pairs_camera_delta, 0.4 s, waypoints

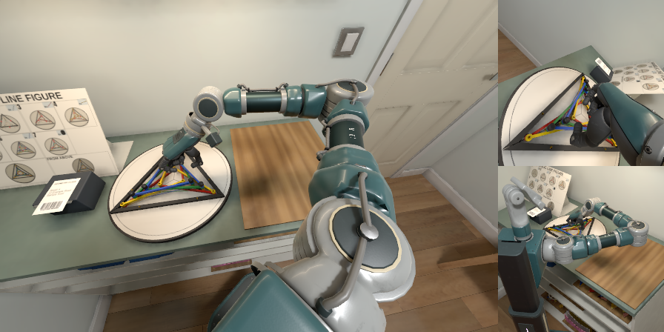R -197 12 512, -6 64 76, -92 25 -29, 24, tips 16 20 106, 16 74 108, 6 43 74, -10 41 66, -21 39 59. Base. Head -45 51. Camera 519, 0 -63 -78

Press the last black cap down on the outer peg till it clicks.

position x=+75 y=-29 z=+12 rotation rx=+0.0 ry=+17.7 rz=+19.4 grip=+1 thumb thumb_x=+0 thumb_y=+0 thumb_z=+0 index index_x=+0 index_y=+0 index_z=+0 middle middle_x=+0 middle_y=+0 middle_z=+0 ring ring_x=+0 ring_y=+0 ring_z=-1 little little_x=+1 little_y=+0 little_z=+0 | base forward=+0 left=+0 turn_left=+0.0 | head pan=+0.1 tilt=+0.0
